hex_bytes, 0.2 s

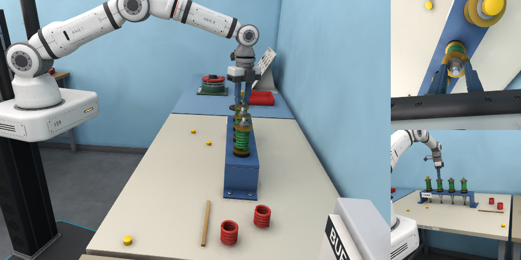R 172 290 992, 0 100 0, 92 0 40, 28. Base. Camera 507, 0 38 92, 100 -1 0

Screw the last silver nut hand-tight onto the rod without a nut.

80B7F78007FC80030BBE7800800800
